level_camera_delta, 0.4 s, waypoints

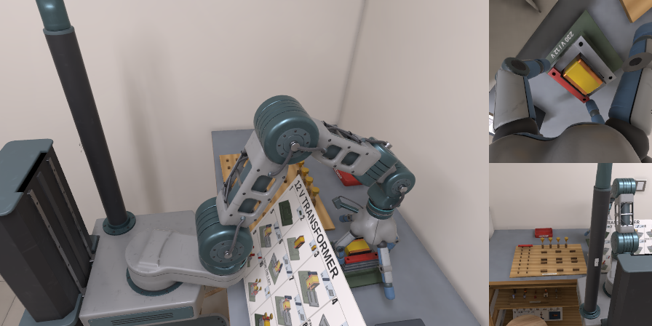R 322 688 523, -1 100 -3, 98 1 19, 100, tips 0 -60 157, 122 0 139, 0 60 157, -122 0 140. Base. Camera 764, 1 60 80, 100 -2 0

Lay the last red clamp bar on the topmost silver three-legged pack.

R499462507500498500501t500500500i502500498m500500500r498500498 B500500500
